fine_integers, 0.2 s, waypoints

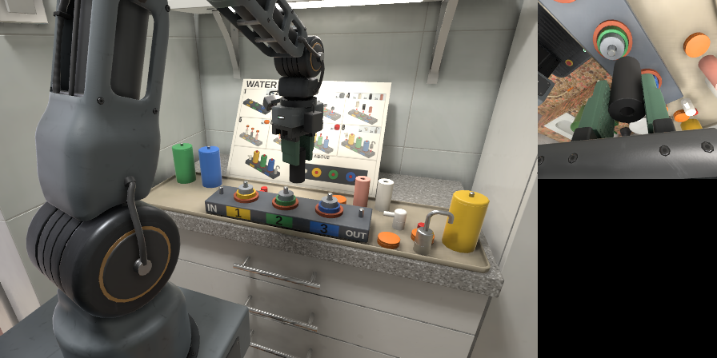R 448 -99 151, 0 -1 -100, 91 -42 0, 31. Camera -133 -261 364, 85 33 -40, 36 -93 -2
44775,-9907,15095,26442,16840,-51,3050

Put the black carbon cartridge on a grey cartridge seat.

43953,-8054,14487,26491,16886,38,2827
